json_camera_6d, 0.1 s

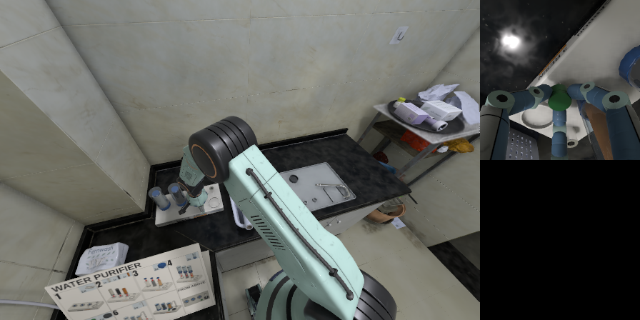R -198 226 804, -4 60 80, -46 -72 52, 22, tips 0 -19 145, 17 9 145, -17 9 146. Base. Head -16 48. Camera 827, 0 -67 -74
{"arm": {"position": [-0.198, 0.226, 0.804], "rotation": [-0.885, 0.347, -0.311, -0.464, -0.718, 0.519], "gripper": 0.022, "thumb": [0.000, -0.019, 0.145], "index": [0.017, 0.009, 0.145], "middle": [-0.017, 0.009, 0.146]}, "base": [0.000, 0.000, 0.000], "head": [-0.274, 0.832]}

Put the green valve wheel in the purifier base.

{"arm": {"position": [-0.198, 0.228, 0.805], "rotation": [-0.885, 0.346, -0.312, -0.464, -0.718, 0.519], "gripper": 0.007, "thumb": [0.000, -0.011, 0.142], "index": [0.006, 0.002, 0.140], "middle": [-0.006, 0.002, 0.140]}, "base": [0.000, 0.000, 0.000], "head": [-0.275, 0.832]}
